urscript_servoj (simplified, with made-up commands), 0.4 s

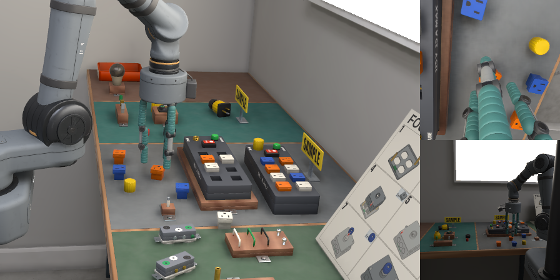R joints -19 -10 2 126 -16 61 49, 427 173 872, 0 0 -100, -60 -80 0, 50. Torso joints 621. Base. Camera 229 -1182 1425, 21 91 -34, 98 -20 7
servoj([-0.3312, -0.1784, 0.0394, 2.1947, -0.2875, 1.0675, 0.8618])
rq_move(155)
set_torso([0.621])
set_base([0.000, 0.000, 0.0000])

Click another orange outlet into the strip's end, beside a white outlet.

servoj([-0.3308, -0.1775, 0.0482, 2.2046, -0.2752, 1.0460, 0.8647])
set_base([0.000, 0.000, 0.0001])
